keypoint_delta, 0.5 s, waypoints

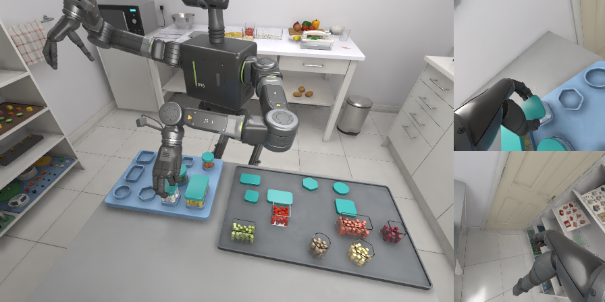R -533 274 800, 0 100 0, -77 0 -63, 96, tips 15 -12 123, 21 106 124, 4 106 125, -13 107 122, -28 104 102. L -186 542 470, -1 100 0, 17 0 98, 47, tips 15 -15 124, 23 -77 125, 7 -77 125, -10 -43 56, -22 -42 51. Base. Camera 644, 0 65 76, 100 0 0

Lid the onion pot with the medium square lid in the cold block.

R500500500t500500500 L500514500497499485502499514t503464489i498518496m499517495r500500500l500500500 B500500500
